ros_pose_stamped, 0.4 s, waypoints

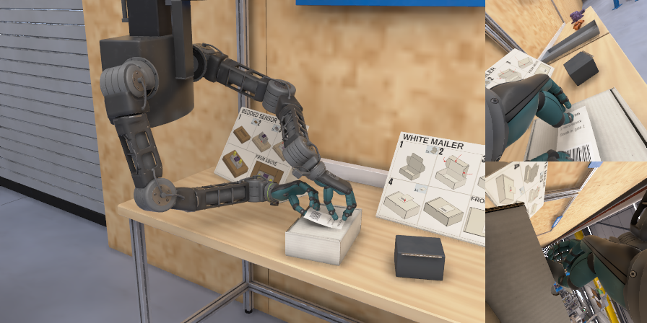R 540 -63 105, 70 -58 -42, 64 25 73, 16, tips 15 31 125, 21 62 125, 4 63 126, -13 63 122. L 627 -75 104, 11 1 -99, -98 -14 -11, 11, tips 15 -34 124, 21 -60 125, 4 -60 125, -12 -60 122. Base. Camera 910 -1543 758, -35 88 -31, 93 36 -2
right_pose: {position: {x: 0.5396, y: -0.0633, z: 0.1049}, orientation: {x: 0.609, y: 0.582, z: 0.065, w: 0.535}}
right_gripper: {position: 0.0164}
right_thumb: {thumb_x: 0.0152, thumb_y: 0.0310, thumb_z: 0.1248}
right_index: {index_x: 0.0210, index_y: 0.0622, index_z: 0.1254}
right_middle: {middle_x: 0.0038, middle_y: 0.0626, middle_z: 0.1255}
right_ring: {ring_x: -0.0127, ring_y: 0.0631, ring_z: 0.1217}
left_pose: {position: {x: 0.6273, y: -0.0750, z: 0.1039}, orientation: {x: -0.753, y: 0.655, z: -0.037, w: 0.040}}
left_gripper: {position: 0.0105}
left_thumb: {thumb_x: 0.0151, thumb_y: -0.0340, thumb_z: 0.1243}
left_index: {index_x: 0.0205, index_y: -0.0595, index_z: 0.1250}
left_middle: {middle_x: 0.0039, middle_y: -0.0595, middle_z: 0.1253}
left_ring: {ring_x: -0.0123, ring_y: -0.0603, ring_z: 0.1219}
base: {forward: 0.0000, left: 0.0000, turn_left: 0.000}

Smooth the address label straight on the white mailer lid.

right_pose: {position: {x: 0.5386, y: -0.0630, z: 0.1035}, orientation: {x: 0.622, y: 0.568, z: 0.053, w: 0.537}}
right_gripper: {position: 0.0161}
right_thumb: {thumb_x: 0.0143, thumb_y: 0.0309, thumb_z: 0.1240}
right_middle: {middle_x: 0.0038, middle_y: 0.0627, middle_z: 0.1247}
right_ring: {ring_x: -0.0127, ring_y: 0.0635, ring_z: 0.1217}
left_pose: {position: {x: 0.6145, y: -0.0781, z: 0.1034}, orientation: {x: -0.754, y: 0.655, z: -0.037, w: 0.040}}
left_gripper: {position: 0.0110}
left_thumb: {thumb_x: 0.0149, thumb_y: -0.0337, thumb_z: 0.1250}
left_index: {index_x: 0.0205, index_y: -0.0597, index_z: 0.1250}
left_middle: {middle_x: 0.0039, middle_y: -0.0589, middle_z: 0.1254}
left_ring: {ring_x: -0.0123, ring_y: -0.0600, ring_z: 0.1220}
